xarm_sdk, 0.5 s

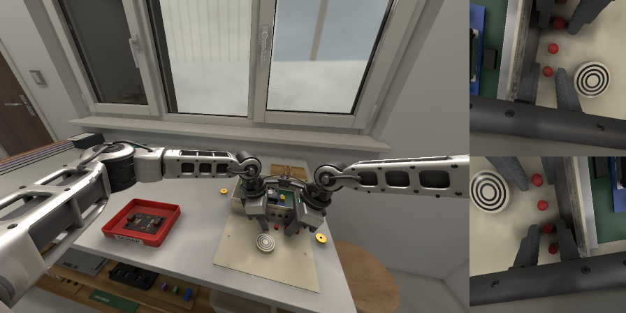R 467 -61 20, 0 31 -95, 100 0 0, 24. L 468 7 20, 0 -31 -95, -100 1 0, 23. Base. Camera 129 22 428, 85 21 -48, 24 -97 0
right.set_servo_cartesian([467.3, -60.8, 20.0, -179.9, -18.3, 89.9])
right.set_gripper_position(187)
left.set_servo_cartesian([467.8, 7.4, 19.8, -180.0, -18.2, -90.4])
left.set_gripper_position(177)
base.move(0.0, 0.0, 0.0)

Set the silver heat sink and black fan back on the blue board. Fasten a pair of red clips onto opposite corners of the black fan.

right.set_servo_cartesian([467.4, -60.8, 19.9, -179.9, -18.3, 89.9])
right.set_gripper_position(2)
left.set_servo_cartesian([467.8, 7.7, 19.6, -179.9, -18.2, -90.4])
left.set_gripper_position(0)
